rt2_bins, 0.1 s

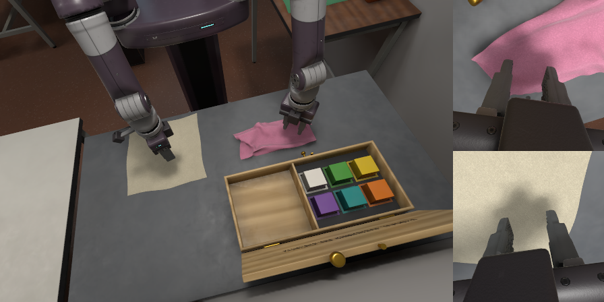R 452 -142 869, 0 1 -100, 97 26 0, 42. L 459 269 845, 0 0 -100, -66 -75 0, 38. Base. Camera 826 37 1475, -47 0 -88, 20 97 -10

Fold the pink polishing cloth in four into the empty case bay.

0 126 116 129 128 128 131 140 126 124 128 128 128 142 152 128 128 128
